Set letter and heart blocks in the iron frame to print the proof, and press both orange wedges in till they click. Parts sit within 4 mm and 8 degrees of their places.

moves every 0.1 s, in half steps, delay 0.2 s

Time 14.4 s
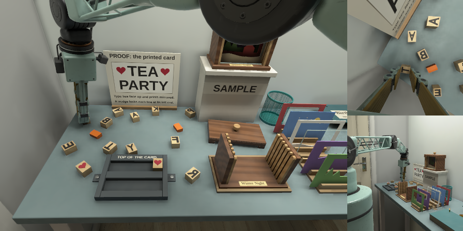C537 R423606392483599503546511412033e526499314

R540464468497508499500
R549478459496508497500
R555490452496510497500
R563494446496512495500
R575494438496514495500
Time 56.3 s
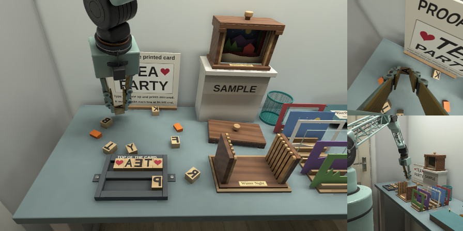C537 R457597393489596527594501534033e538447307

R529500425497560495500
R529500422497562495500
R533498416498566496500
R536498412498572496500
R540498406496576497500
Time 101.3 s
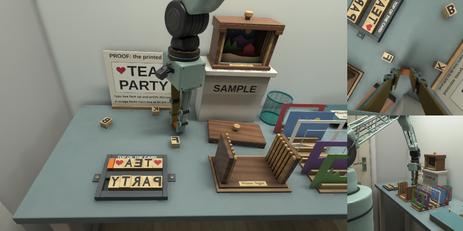C537 R509607387500600500456500590033e560438322

R401488465500532500500
R393504462500534500500
R401508463500532500500
R417514470501528502500
R437522479500522504500
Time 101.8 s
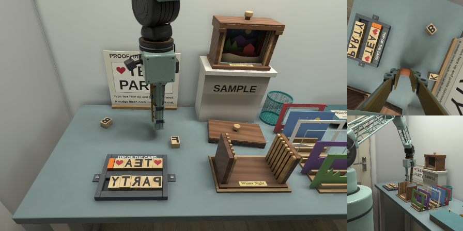C537 R488601379501600500479501598033e549440314

R463530487500512504500
R485532496500504504500
R497530499
R500522500
R500512500
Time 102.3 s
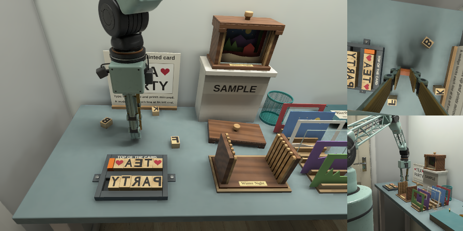C537 R474607374501600500495500600033e540449311

hold
hold
R500502500500500500514
hold
hold
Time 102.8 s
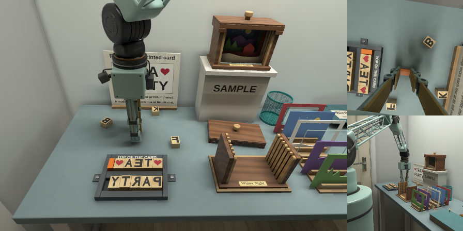C537 R474610374500600500495500600033e540450312

hold
R500490500
R500478500
R506464493501500511500
R512460479498500528500
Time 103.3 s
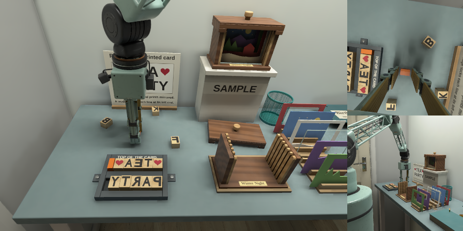C537 R474610374500600500495500600047e540450312

R518462474498500538500
R517476481497500537500
R515490484497500530500
R515498489495500527500
R512496492496500524500
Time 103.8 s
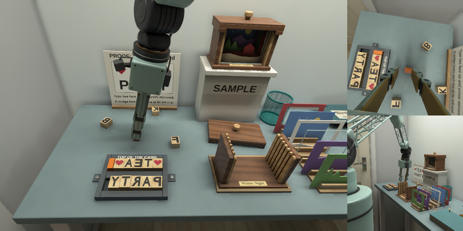C537 R476601370478597500496499600047e551433311

R511498495496500524500
R510500493496500524500
R511498495498500523500
R510498498498498523500
R511500499497498526500
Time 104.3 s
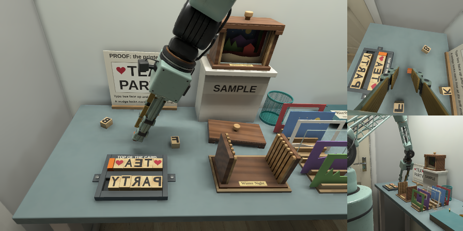C537 R480600367457590499496500600047e560428315

R512500501498500528500
R512502501496500533500
R512504507495498542500
R517506516497498550500
R516508524497500555500
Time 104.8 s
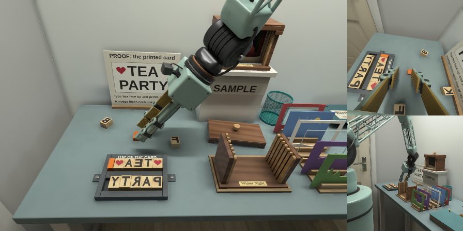C537 R482600367437578497496500600047e568431323

R515514528496500557500
R510520531498498552500
R499522522498498538500
R493520508498500523500
R494514501
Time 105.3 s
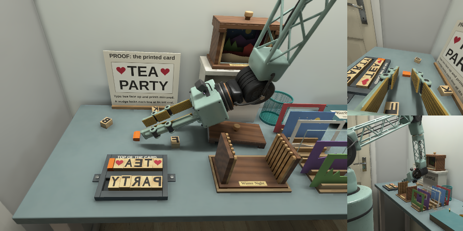C537 R486603373410544496496500600047e579454343

hold
hold
hold
hold
R491510500
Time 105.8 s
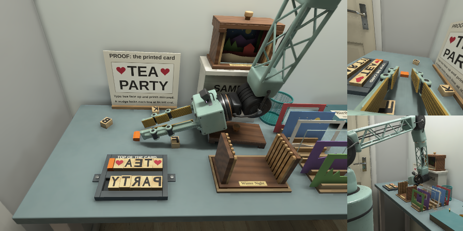C537 R485606374406534496496500600047e580463347

R482520500500498500500
R478526499
R482522500
R488514499
hold
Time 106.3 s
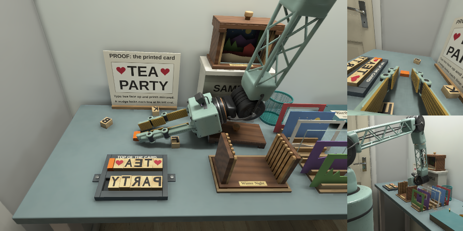C537 R481610374406534495494500600047e577467347

hold
R502498499500500500460
R500500500500500500460
R500500500500500500460
R500500500500500500460
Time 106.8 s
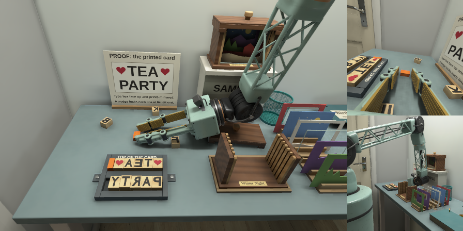C537 R480611374406534495495500600046e576469347

hold
hold
hold
hold
hold
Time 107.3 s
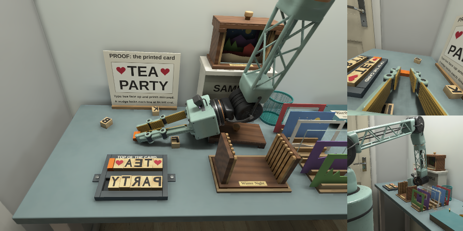C537 R480611374406534495495500600033e576469347

hold
R500488500
R499472498501500497500
R495452485502500486500
R489442472501498473500
R483444459501498460500
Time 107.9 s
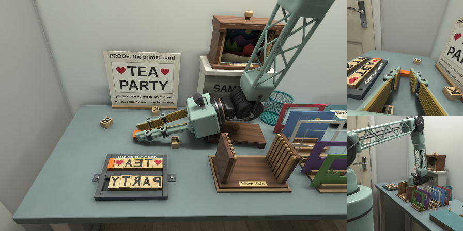C537 R480608374406534495495500600033e576466346

R480456452502498448500
R478466449503498445500
R480474452502500448500
R481480460503500454500
R480484463503500459500
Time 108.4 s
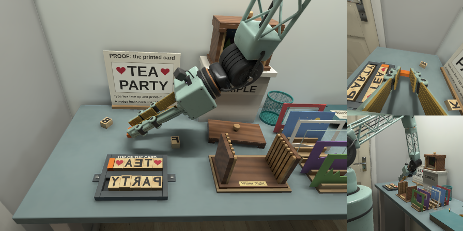C537 R476596364423563495494500600033e569435327

R485488467503500465500
R486490471503500470500
R486492476503500474500
R486496476501500475500
R487496477502500477500
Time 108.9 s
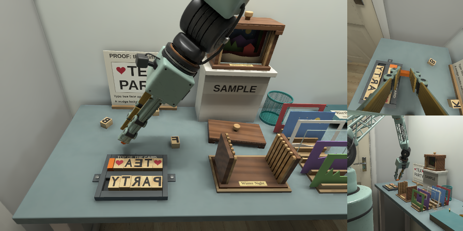C537 R472592354448585497494500600033e560421308

R489498476501500478500
R488496475501502478500
R487500473501502475500
R485502469502500472500
R485504467503500470500
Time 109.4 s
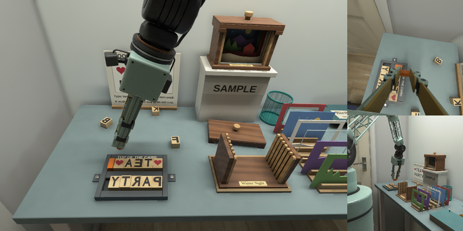C537 R469590348466594498495501600033e552419299

R480508458503500463500
R475514448503500454500
R471520443504502447500
R470528441505502445500
R473532442505500449500
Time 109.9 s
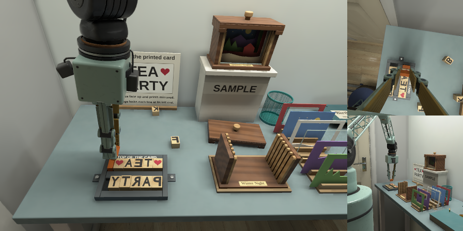C537 R464591338495600499495501600033e538426288

R480534454503500463500
R491530471502500477500
R498520486499500489500
R499510494
hold
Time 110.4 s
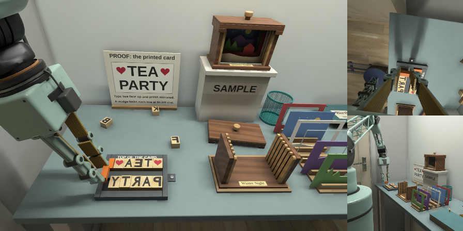C537 R458598326533594502496499600033e516451278

hold
hold
hold
R500510500
R500518500
R500524500
